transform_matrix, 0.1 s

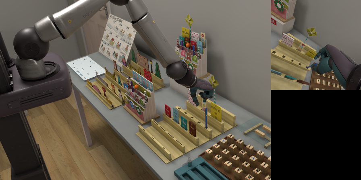R 654 -94 179, 4 1 -100, 99 9 4, 11, tips 15 29 124, 15 66 125, 7 44 74, -10 40 66, -21 39 59. Base. Camera 81 -1037 917, 25 82 -51, 92 -36 -13
matrix: -0.095 0.995 0.038 0.654 0.995 0.094 0.012 -0.094 0.008 0.039 -0.999 0.179; gripper: 0.011; thumb: 0.015 0.029 0.124; index: 0.015 0.066 0.125; middle: 0.007 0.044 0.074; ring: -0.010 0.040 0.066; little: -0.021 0.039 0.059
base: 0.000 0.000 0.000

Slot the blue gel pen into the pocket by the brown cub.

matrix: -0.090 0.995 0.046 0.665 0.996 0.090 0.011 -0.118 0.006 0.047 -0.999 0.170; thumb: 0.015 0.028 0.124; middle: 0.006 0.044 0.074
